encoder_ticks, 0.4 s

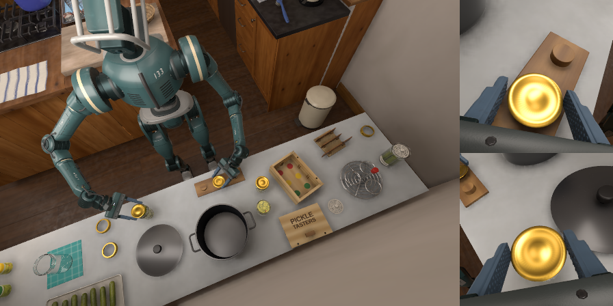R joints 14 60 -31 94 -78 47 -62, 469 -275 126, 38 66 -65, 87 -50 -1, 65. L joints 6 24 -17 88 -108 62 -70, 443 133 34, 26 -73 -63, -94 -33 0, 69. Torso joints 486. Base. Camera 820 137 1130, -42 9 -90, 35 93 -7
2211,2728,1699,3120,1164,2587,1348,65,2115,2322,1860,3046,818,2759,1255,69,486,0,0,2048

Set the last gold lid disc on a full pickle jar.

2204,2711,1689,3110,1154,2574,1338,84,2114,2323,1860,3047,817,2758,1256,61,486,0,0,2048
